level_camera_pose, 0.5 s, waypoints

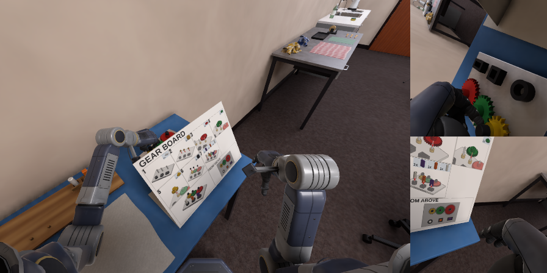R 183 467 273, 0 100 0, 0 0 100, 96, tips 15 -12 123, 21 106 124, 4 106 125, -13 107 122, -28 104 102. L -259 570 476, -23 93 28, -77 0 -64, 6, tips 14 -33 124, 15 -62 125, 7 -44 67, -10 -41 59, -21 -40 54. Base. Head 0 46. Camera 1478, 0 72 70, 100 0 0
R546617318500600500500500600096t500500500i500500500m500500500r500500500l500500500 L435643369477593528423500436006t500500500i500500500m500500500r500500500l500500500 B500500500 E500500

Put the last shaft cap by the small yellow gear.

L435643369477593528423500436013t500505500i500495500r501500500l501500500
